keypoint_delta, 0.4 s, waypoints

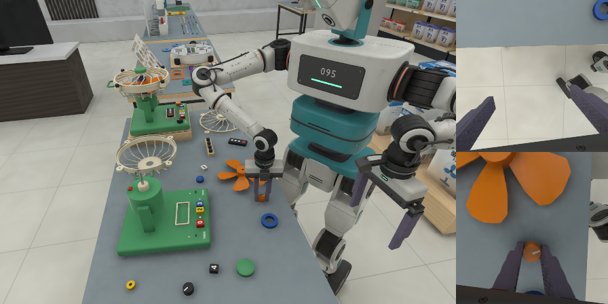R 110 744 731, 0 100 0, 100 0 -1, 29. L 352 548 449, 0 100 0, -30 0 95, 128. Base. Camera 756, -1 59 81, 100 2 0

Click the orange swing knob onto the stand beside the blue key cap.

R499478501529500499472500500 L500500500 B500500500
